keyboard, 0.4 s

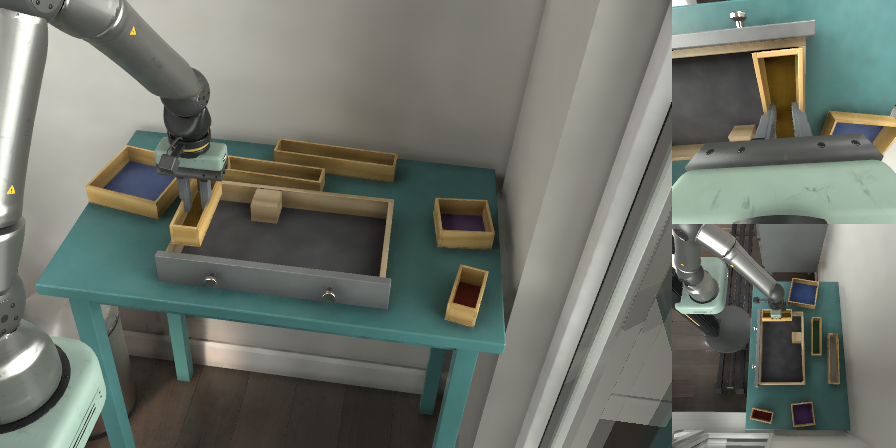R -213 788 985, 0 100 0, -99 0 13, 22. Camera 884, 2 64 77, 100 -4 0

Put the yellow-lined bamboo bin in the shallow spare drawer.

> d1 f5 w1 z7
